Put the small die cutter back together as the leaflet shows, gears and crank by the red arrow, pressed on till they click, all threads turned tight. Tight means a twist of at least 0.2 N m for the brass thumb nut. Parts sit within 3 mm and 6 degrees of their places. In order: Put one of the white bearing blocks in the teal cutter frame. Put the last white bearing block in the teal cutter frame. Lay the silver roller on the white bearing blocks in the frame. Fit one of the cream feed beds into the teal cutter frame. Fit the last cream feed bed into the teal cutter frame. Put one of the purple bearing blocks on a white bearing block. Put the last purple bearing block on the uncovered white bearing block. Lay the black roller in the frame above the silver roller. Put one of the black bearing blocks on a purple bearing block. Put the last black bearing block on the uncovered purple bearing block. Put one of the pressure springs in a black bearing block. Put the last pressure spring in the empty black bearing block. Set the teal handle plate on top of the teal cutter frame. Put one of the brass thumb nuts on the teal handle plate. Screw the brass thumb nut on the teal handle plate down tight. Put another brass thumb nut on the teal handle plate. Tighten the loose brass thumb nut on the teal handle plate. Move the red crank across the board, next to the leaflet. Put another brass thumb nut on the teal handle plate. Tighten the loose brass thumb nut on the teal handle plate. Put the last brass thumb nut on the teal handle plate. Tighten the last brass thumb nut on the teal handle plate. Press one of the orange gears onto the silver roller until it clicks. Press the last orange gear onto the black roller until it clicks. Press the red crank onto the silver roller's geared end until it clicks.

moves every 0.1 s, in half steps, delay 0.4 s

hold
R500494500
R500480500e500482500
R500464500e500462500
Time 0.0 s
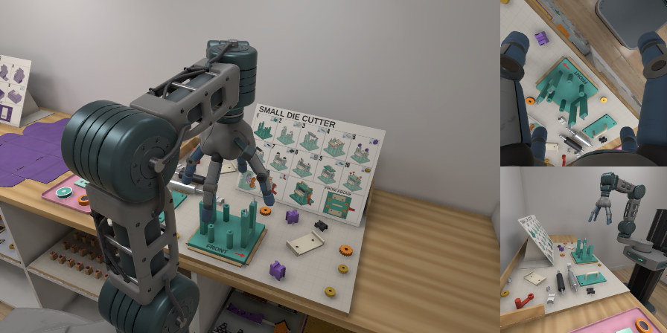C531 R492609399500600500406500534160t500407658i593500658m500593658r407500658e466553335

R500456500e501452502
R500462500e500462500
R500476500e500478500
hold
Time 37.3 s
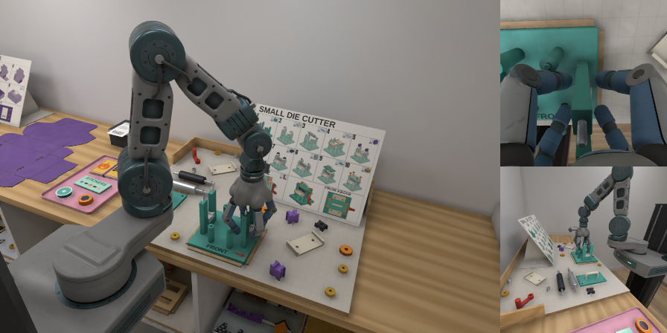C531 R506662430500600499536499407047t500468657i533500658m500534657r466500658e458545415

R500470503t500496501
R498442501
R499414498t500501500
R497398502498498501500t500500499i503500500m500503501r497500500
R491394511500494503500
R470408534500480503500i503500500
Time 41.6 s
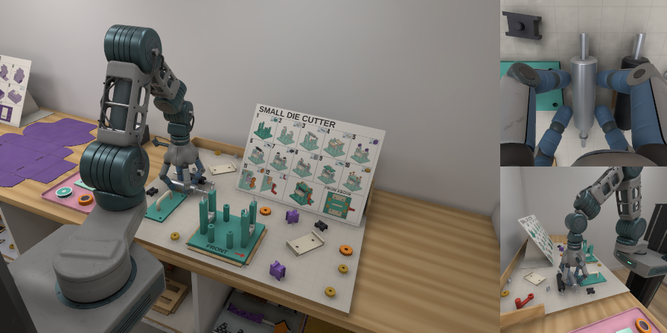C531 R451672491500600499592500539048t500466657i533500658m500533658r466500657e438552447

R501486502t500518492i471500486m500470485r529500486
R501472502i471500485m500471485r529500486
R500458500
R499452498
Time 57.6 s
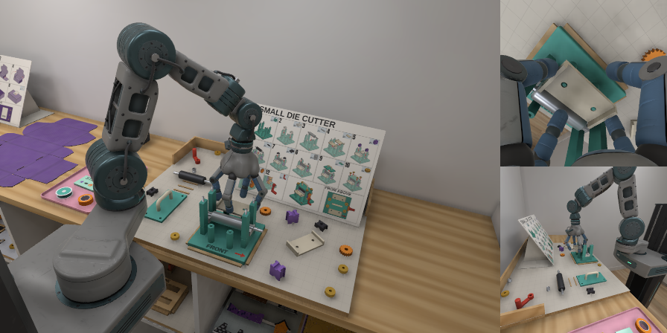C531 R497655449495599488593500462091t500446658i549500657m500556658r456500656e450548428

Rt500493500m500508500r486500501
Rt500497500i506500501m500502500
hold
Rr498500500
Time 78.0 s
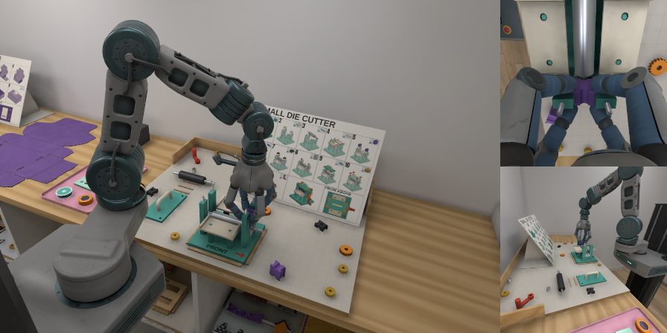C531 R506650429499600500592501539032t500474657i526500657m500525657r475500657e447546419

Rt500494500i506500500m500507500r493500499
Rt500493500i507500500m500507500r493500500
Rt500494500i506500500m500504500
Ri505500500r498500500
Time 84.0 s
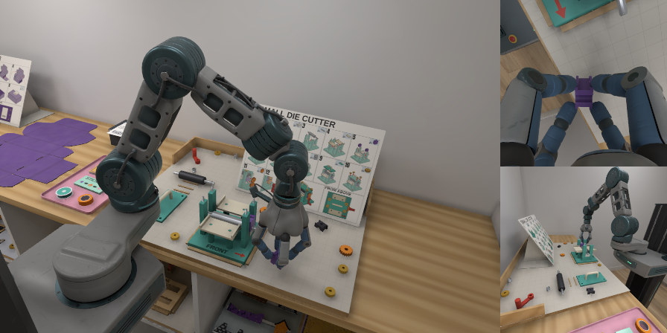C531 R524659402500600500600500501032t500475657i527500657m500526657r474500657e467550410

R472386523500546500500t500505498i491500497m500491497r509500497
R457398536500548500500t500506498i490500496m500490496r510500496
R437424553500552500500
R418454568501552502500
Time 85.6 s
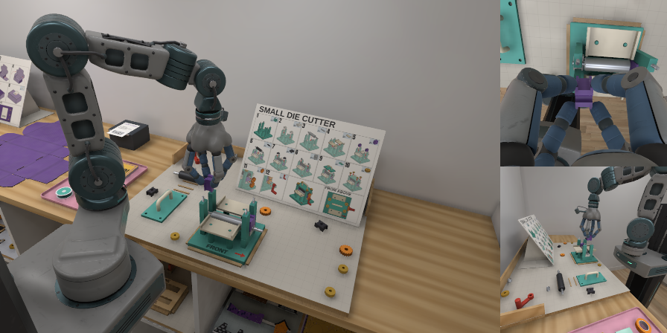C531 R478631440501600499544499410031t500475657i526500657m500526657r475500657e415543413

hold
Rm500493497
hold
R500504500499500498500
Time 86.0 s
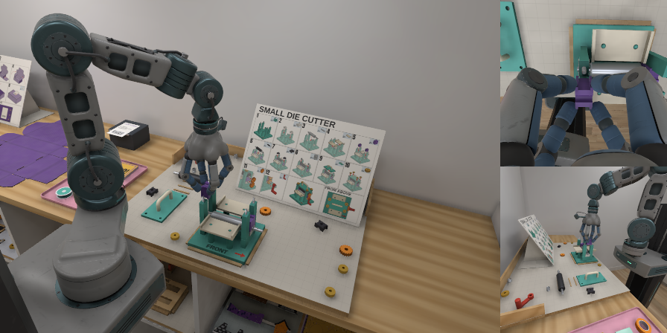C531 R477636441501600499541499409031t500475657i526500657m500526657r475500657e416543414

R500508500
R498512501
R500512500
hold
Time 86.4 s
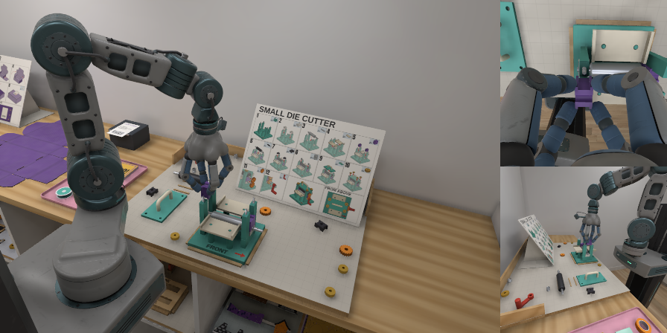C531 R477636441501600499541499409032t500475657i526500657m500526657r474500657e416543414

hold
R500500500
hold
hold
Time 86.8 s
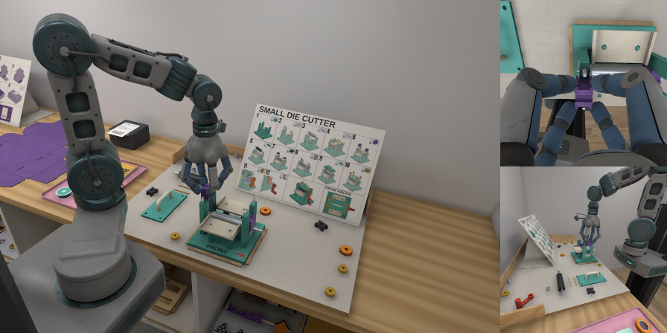C531 R477639441501600499541498409032t500475657i526500657m500526657r474500657e417543414

R500520500
R500540500
R500554500
R500554500t500504498i493500497r508500497
R500540500t500505498i491500496m500491496r509500496
R500524500t500504498i493500497m500493497r507500497
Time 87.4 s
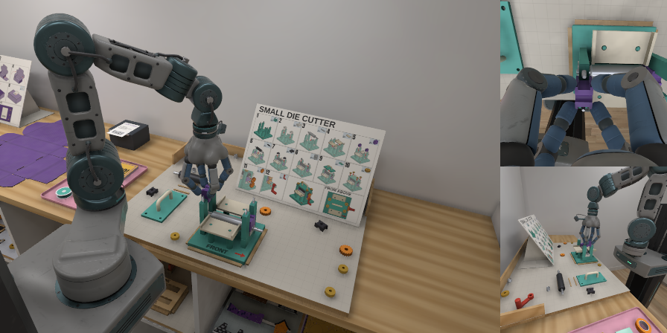C531 R477640441501600499541498409032t500475657i526500657m500526657r474500657e417543415

R500510500t500501500i498500499m500498499r502500499
Rt500499500i501500500m500501500r499500500
R500500500t500496500i503500500m500503500r496500500
Rt500495500i505500500m500505500r495500500
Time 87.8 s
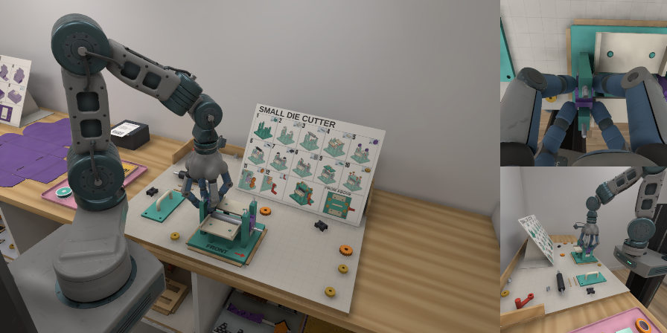C531 R477650441501600499541498409032t500475657i526500657m500526657r474500657e423544417

Rt500493500i507500500m500507500r493500500
Ri504500500m500505500r495500500
hold
hold
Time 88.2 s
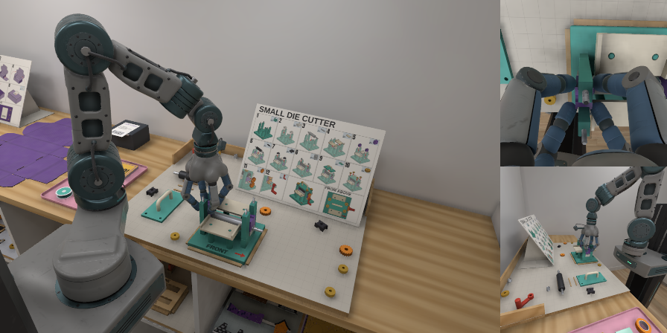C531 R477652441501600499541498409035t500473657i528500657m500527657r473500657e424544418

hold
R500482500
R500458500
R500432500
R497416507498496501500t500495500i505500500m500505500r496500500
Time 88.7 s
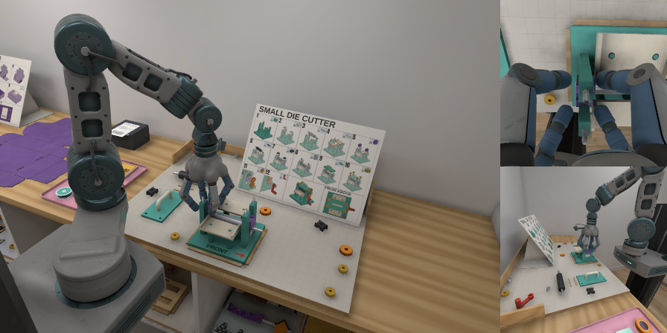C531 R477652441501600499541498409048t500466657i533500657m500534657r466500657e424544418

R490418537498478501500
R478432572498460501500
R468458599500448503500
R463480613500442503500r499500500e518502532
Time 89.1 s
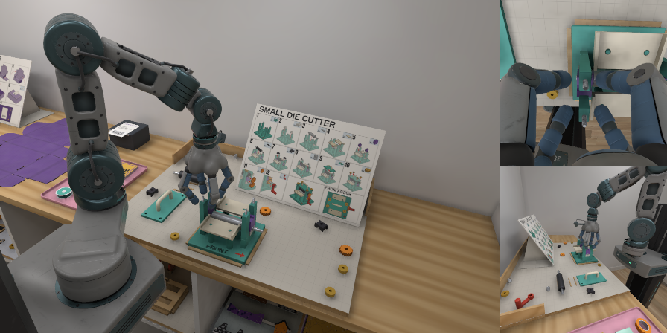C531 R477644441502600499541499409048t500466657i533500657m500534657r466500657e419543415

R462496618500440503500
R459500618501440502500
R462502618501440502500
R462506616501440502500
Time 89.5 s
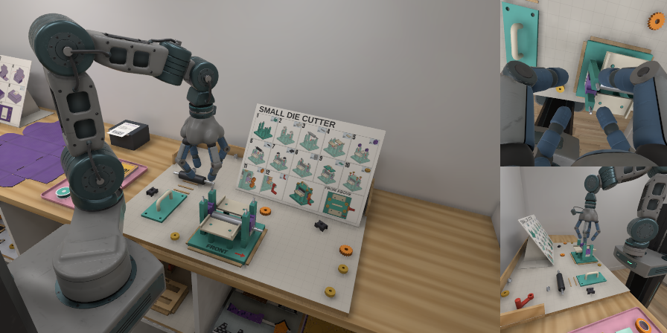C531 R473630454502600499562498421058t500461657i538500657m500538657r462500657e416543414

R465526606501438502500
R469550591503438500500
R478578570504438502500
R483600552504440502500
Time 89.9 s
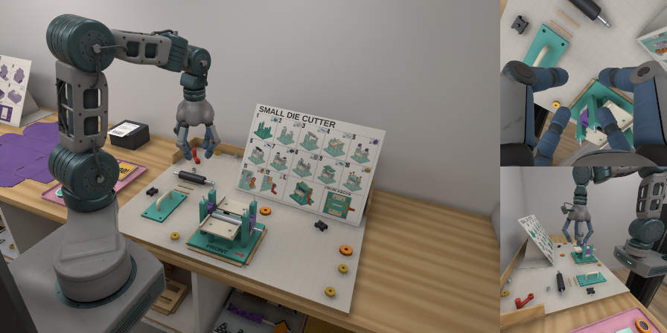C531 R465629478501600498589499454058t500461657i538500657m500539657r462500657e421545425

R488610538501442502500
R489606530503446500500
R492584523503458500500
R493558515503472500500
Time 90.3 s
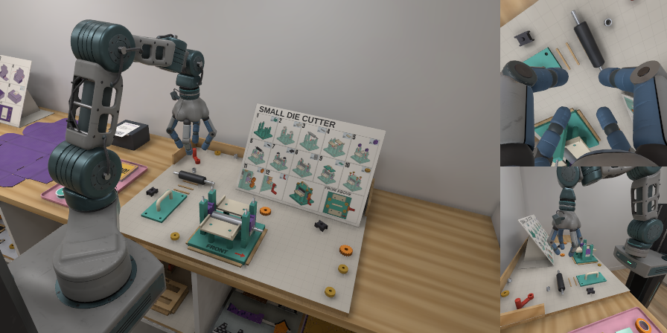C531 R459638497501600499600499496058t500461657i538500657m500539657r462500657e426549438

R497530507502486499500
hold
hold
R500500500
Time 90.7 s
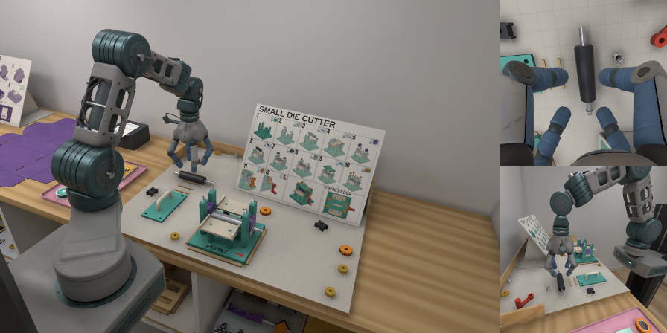C531 R456659504500600499594500533058t500461657i538500657m500539657r462500657e431556449

hold
R500510500
R500526500
R500534500
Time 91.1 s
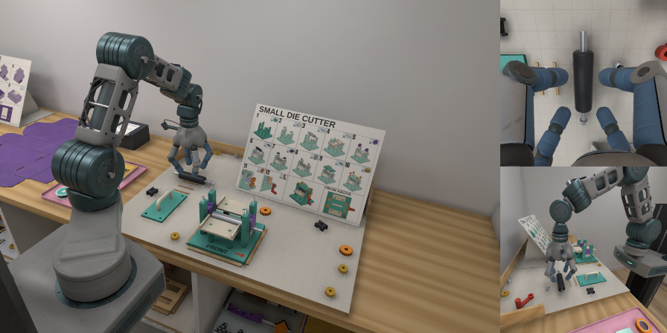C531 R456663505500600500592500539058t500461657i538500657m500539657r462500657e431557451

R500532500
R499528498
R499524498
R500516500
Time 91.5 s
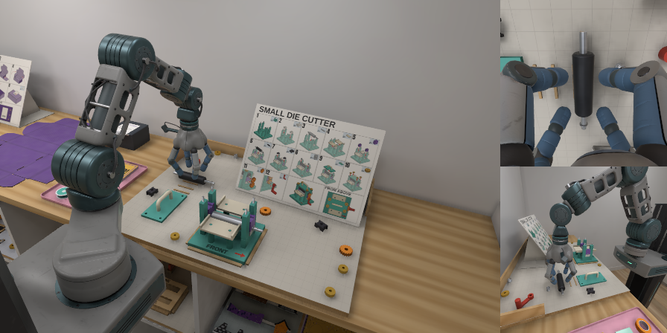C531 R456666505500600500592500539058t500461657i538500657m500539657r462500657e432558452

hold
R502502499
Rt500505500i495500500m500496500r504500500
Rt500509500i491500500
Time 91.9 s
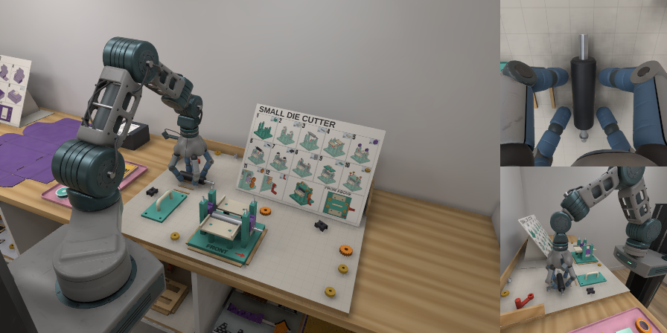C531 R456672505500600500592500539058t500461657i538500657m500539657r462500657e433560454

Rt500504500i496500500m500496500r504500500
Rt500504500i496500500m500496500r504500500
Rt500499500i501500500m500496500r504500500
Rm500496500r504500500
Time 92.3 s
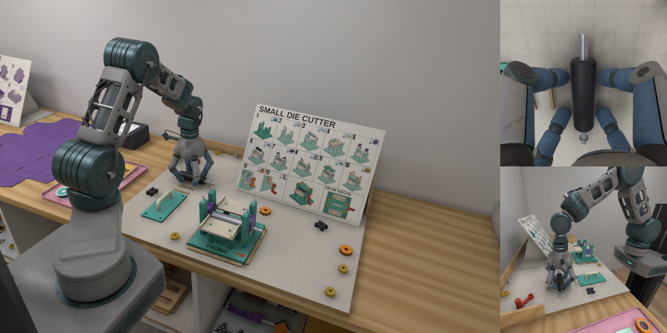C531 R456673505500600500592500539054t500464657i536500657m500537657r463500657e433561455

Rt500505498i492500498m500493498r507500498
Rt500517493i476500490m500478490r522500490
Rt500525489i464500481m500465481r535500481
Rt500524489i465500481m500465481r535500480
R500496500t500522490i467500482m500467482r533500482
R500490500t500521491i468500483m500468483r532500483
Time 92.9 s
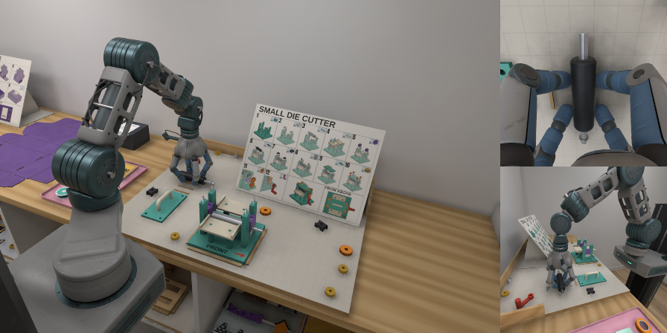C531 R456672505500600500592500539045t500468657i532500657m500532657r468500657e433560455

R500480500t500520491i469500484m500469484r531500484
R500464500t500519491i470500484m500470484r530500484
R500454500t500519492i470500485m500471485r529500485
R500452500
R500462500
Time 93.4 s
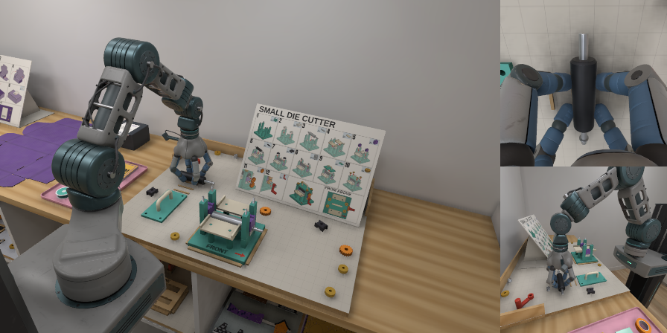C531 R456672505500600500592500539041t500470656i530500656m500530656r470500656e433560455

R500478500
Rt500518492i471501485
Rr528501485
Ri471501485
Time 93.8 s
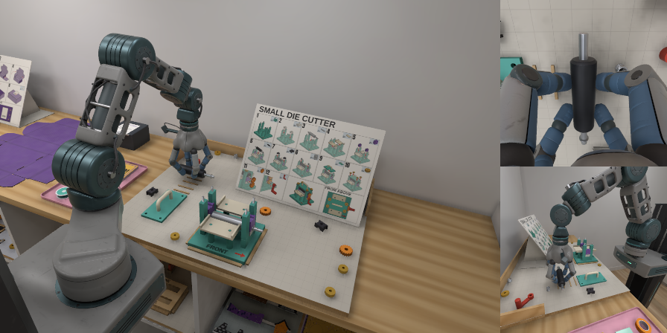C531 R456665505500600500592500539041t500470656i530500656m500530656r470500656e432557451

Ri471501485
R502484496
R505462489
R510430480e486478463
R516402471e482472451
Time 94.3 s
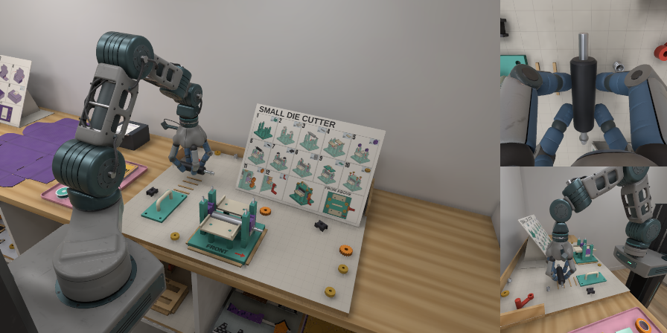C531 R456662505500600500592500539041t500470656i530500656m500530656r470500656e431557451

R518384463
R522380455
R532396438
R544422417
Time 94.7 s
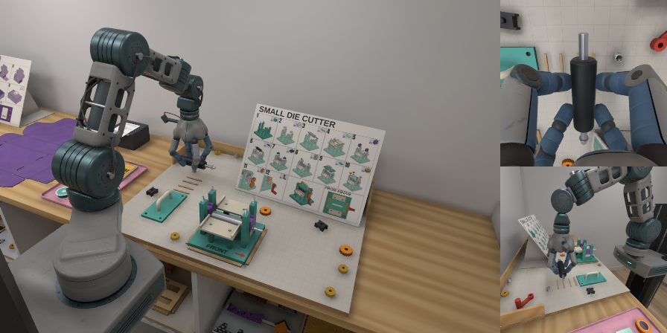C531 R458653502500600500592500538041t500470656i530500656m500530656r470500656e430554446

R552452397
R556478386i471501485m499471485r528501485
R558494382i471501485m499471485r528501485
R559498384i471501485m499471485r528501485
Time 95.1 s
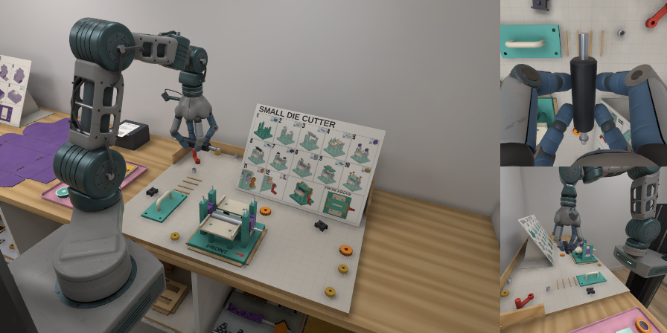C531 R463631491501600501592499539041t500470656i530500656m500530656r470500656e427547433

R559498384i471501484m499471485r528501485
R559500384i471501484m499471485r528501485
R557512388i471501484m499471485r528501485
R553530396497500500500i471501484m499471485r529501485
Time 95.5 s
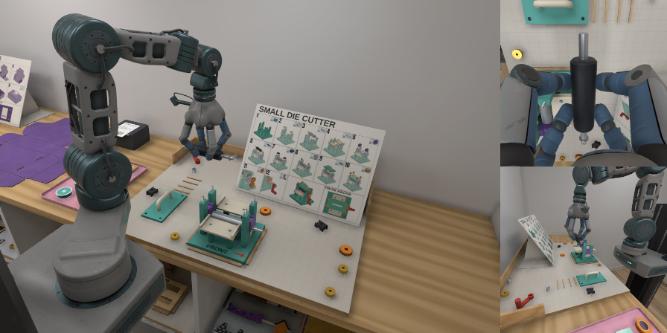C531 R475627468500600501592499539041t500470656i530500656m500530656r470500656e424544420

R541546419i470502484m499471485r529502485
R524556451i470502484m498471485r529502485
R509562479i470502484m498471485r529502485
R503564493i470502484m498471485r529502485
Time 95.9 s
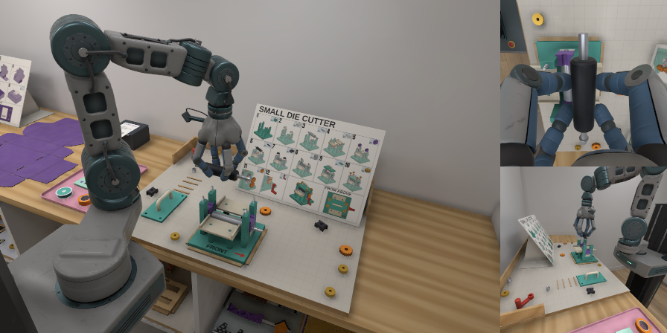C531 R486629445500600501592499539041t500470656i530500656m500530656r470500656e424543415

R502554499i471502484m498471485r529502485
R500540500i471502484m498471485r529502485
R497522500i471502484m498471485r529502485
Ri470502484m498471485r529502485
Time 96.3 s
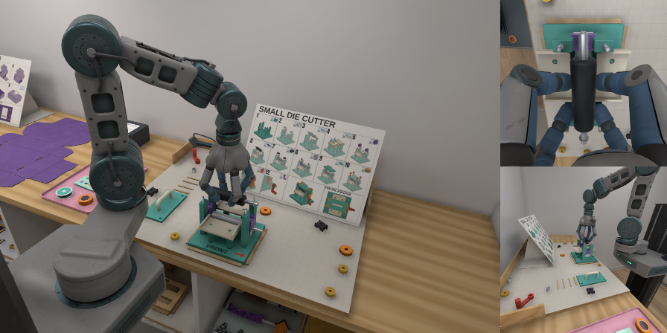C531 R491642436500600500592500539041t500470656i530500656m500530656r470500656e429543415

R500498500i470502484m498471485r529502485
Ri470502484m498471485r529502485
Ri470502484m498471485r529502485
Ri470502484m498471485r529502485
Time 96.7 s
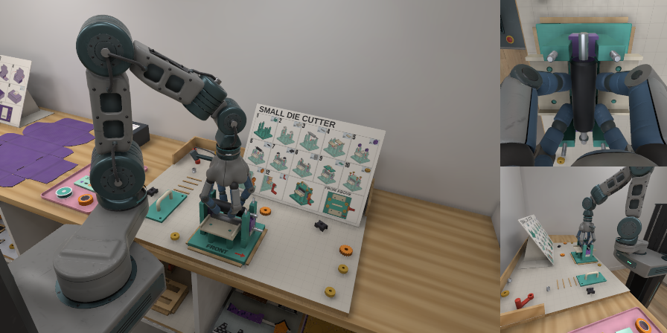C531 R491650436500600500592500539041t500470656i530500656m500530656r470500656e434544417

R500502500i470502484m498471485r529502485
R502506499i470502484m498471485r529502485
R502510499i470502484m498471485r529502485
R502512499t500514495i477502490m498478490r522502490
Rt500505498i492501497m499492497r508501497
Rt500499500i501500500m500501500r499500500
Rt500497500i503500500m500503500r497500500
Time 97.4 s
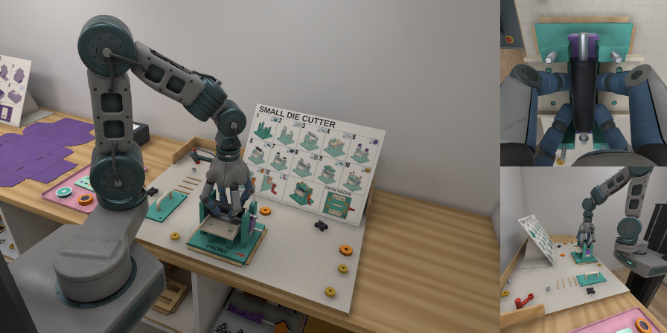C531 R491651436500600500592500539041t500470656i530500656m500530656r470500656e435544417

Rt500495500i505500500m500505500r495500500
Rt500494500i506500500m500506500r493500500
Rt500494501i507500501m500506501r493500501
R500500500t500497501i504500501m500503501r496500501
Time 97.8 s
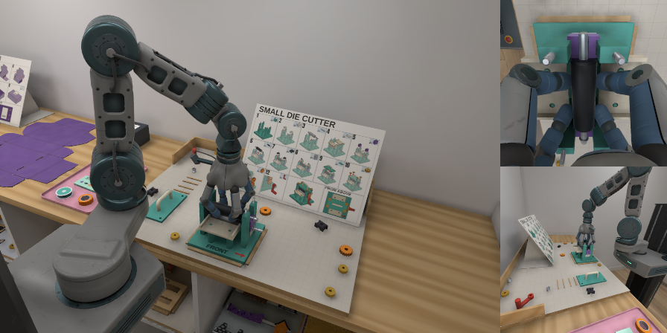C531 R491652436500600500592500539045t500468656i532500657m500532657r469500657e436544418

hold
hold
R500482500
R500460500
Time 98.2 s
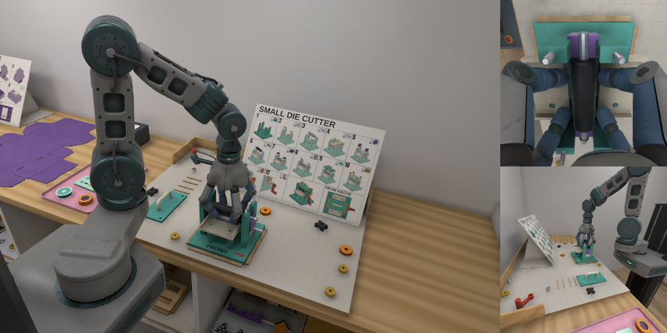C531 R491653435500600500592500539058t500462657i538500657m500538657r462500657e436544418

R500432500
R495414503t500505500i495500500m500495500r505500500
R470416524500502500500t500507498i488500497m500489497r511500497
R439432546t500503500i496500500m500496500r504500500
R417456562498504501500t500508498i487500496m500487496r513500496
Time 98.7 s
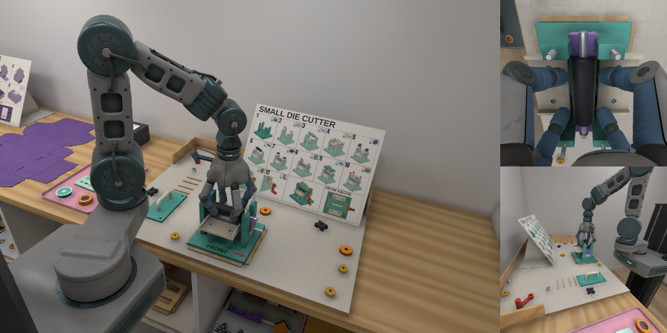C531 R491649436501600500592499539059t500461657i539500658m500539658r461500658e434543417

R407476569500504503500t500498501i501500501m500502501r498500501e445500488
R402492573501504502500t500498501i503500501
R400498574501504502500
R400500574501504502500
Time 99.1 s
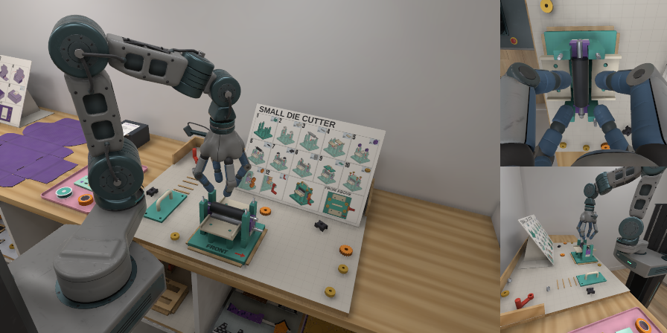C531 R485632440501600500593499538046t500467656i532500656m500532656r468500656e422544413

R403500574501504502500
R402502573m500501500
R404508571501504502500
R410530567501504502500
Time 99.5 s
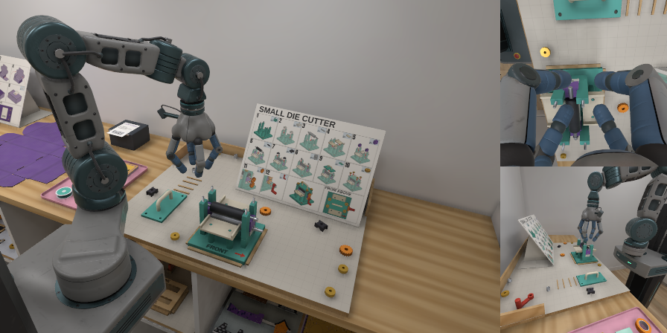C531 R465629455501600500594499535048t500466657i532500657m500532657r467500657e412544411

R418556561501504502500
R434582549501504502500
R452600537503504500500
R465608527503504500500
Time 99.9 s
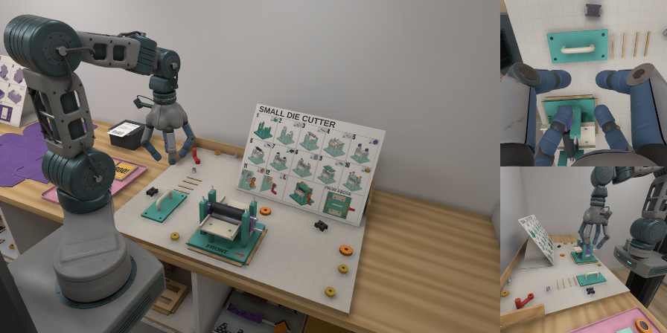C531 R445630470501600499595500532049t500466657i534500657m500534657r466500657e409543411

R472604523
R477582516
R485556510503502500500
R493526505
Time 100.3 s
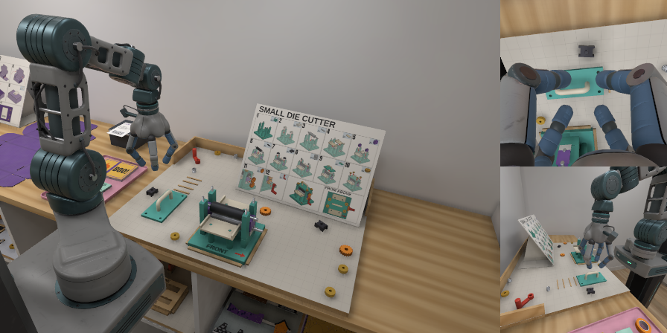C531 R431645481501600499596500529049t500466657i534500657m500534657r466500657e410545422

hold
R502502499
hold
hold
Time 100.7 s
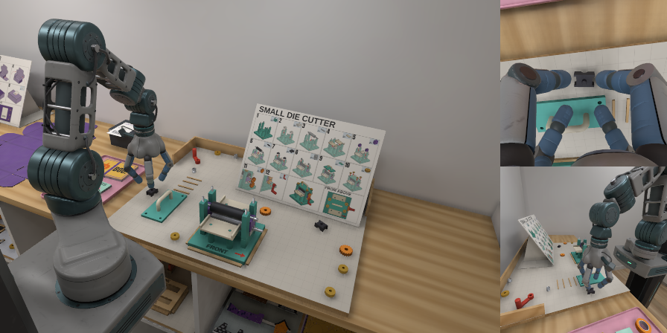C531 R426663484500600499596500527049t500466657i534500657m500534657r466500657e411548434

hold
R502516499
R503532500
R503536500t500503499i495500499m500495499r505500499
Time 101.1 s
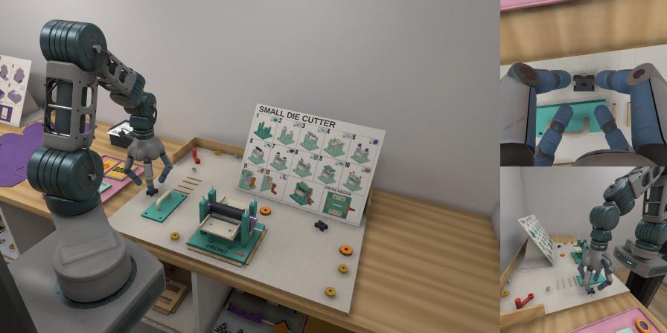C531 R425664485500600500596500527049t500466657i534500657m500534657r466500657e412549435

R502530499t500502500i498500500m500498500r502500500
R499524498t500503499i496500499m500496499r504500499
R500520500t500499500i501500500m500501500r499500500
Rt500500501m500501501r499500501
